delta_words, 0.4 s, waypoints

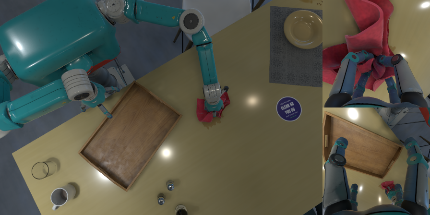R -235 774 151, 0 100 0, 86 0 52, 126, tips 0 -73 123, 72 0 123, 0 72 123, -72 0 123. L 260 1085 154, 26 93 -27, 97 -26 2, 10, tips 0 10 122, 16 0 121, 0 -13 121, -13 0 122. Camera 1106, -1 99 15, 100 1 0

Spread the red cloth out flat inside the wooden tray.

R right 1 down 1 near 1 L left 38 down 8 near 18 tipaway 1 tipleft 1 close 10t500476481i468500476m500534472r535500470
